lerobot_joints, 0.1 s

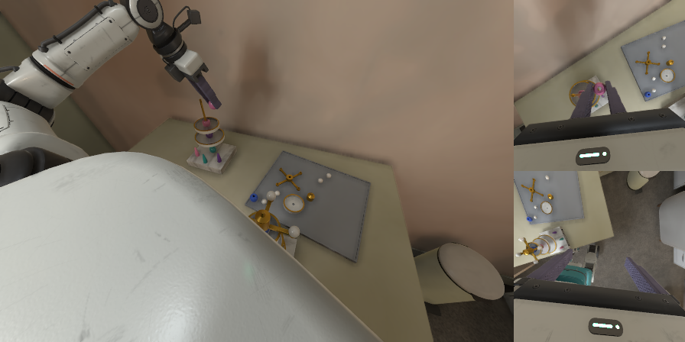R joints 157 38 -115 101 -37 102 -123, 325 -181 474, 0 0 -100, 0 -100 0, 128. L joints 112 100 -90 106 90 -86 7, 409 537 289, 44 0 -90, 1 -100 1, 30. Torso joints 356. Base. Head 45 49. Camera 126 55 562, 47 46 -75, 70 -71 0
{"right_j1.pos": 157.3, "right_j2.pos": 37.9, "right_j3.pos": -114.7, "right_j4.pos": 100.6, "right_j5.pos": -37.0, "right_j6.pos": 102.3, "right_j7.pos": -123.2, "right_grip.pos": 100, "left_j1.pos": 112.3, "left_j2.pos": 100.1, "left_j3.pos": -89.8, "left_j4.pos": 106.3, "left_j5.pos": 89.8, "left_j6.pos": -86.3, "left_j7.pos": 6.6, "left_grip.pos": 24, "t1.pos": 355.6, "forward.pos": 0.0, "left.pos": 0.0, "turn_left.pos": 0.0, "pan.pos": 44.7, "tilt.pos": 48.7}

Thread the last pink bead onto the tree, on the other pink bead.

{"right_j1.pos": 157.3, "right_j2.pos": 37.9, "right_j3.pos": -114.7, "right_j4.pos": 100.6, "right_j5.pos": -37.0, "right_j6.pos": 102.3, "right_j7.pos": -123.2, "right_grip.pos": 100, "left_j1.pos": 112.1, "left_j2.pos": 99.2, "left_j3.pos": -86.7, "left_j4.pos": 99.5, "left_j5.pos": 88.0, "left_j6.pos": -89.6, "left_j7.pos": 5.9, "left_grip.pos": 17, "t1.pos": 355.6, "forward.pos": 0.0, "left.pos": 0.0, "turn_left.pos": 0.0, "pan.pos": 44.6, "tilt.pos": 48.7}
